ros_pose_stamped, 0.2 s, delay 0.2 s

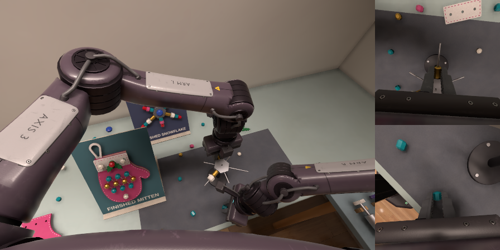R 269 -130 816, 8 25 -97, 95 -32 0, 15. L 417 -98 917, 0 0 -100, 33 -95 0, 12. Base. Head 2 54. Camera 128 -1 1507, 58 2 -82, 3 -100 0
right_pose: {position: {x: 0.2686, y: -0.1304, z: 0.8155}, orientation: {x: -0.807, y: -0.576, z: -0.105, w: 0.077}}
right_gripper: {position: 0.0151}
left_pose: {position: {x: 0.4172, y: -0.0981, z: 0.9171}, orientation: {x: -0.986, y: -0.165, z: 0.000, w: 0.000}}
left_gripper: {position: 0.0121}
base: {forward: 0.0000, left: 0.0000, turn_left: 0.000}
head: {pan: 0.028, tilt: 0.949}

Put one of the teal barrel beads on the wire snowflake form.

right_pose: {position: {x: 0.2686, y: -0.1304, z: 0.8156}, orientation: {x: -0.807, y: -0.576, z: -0.104, w: 0.077}}
right_gripper: {position: 0.0001}
left_pose: {position: {x: 0.4173, y: -0.0980, z: 0.9171}, orientation: {x: -0.986, y: -0.164, z: 0.001, w: 0.000}}
left_gripper: {position: 0.0221}
base: {forward: 0.0000, left: 0.0002, turn_left: 0.000}
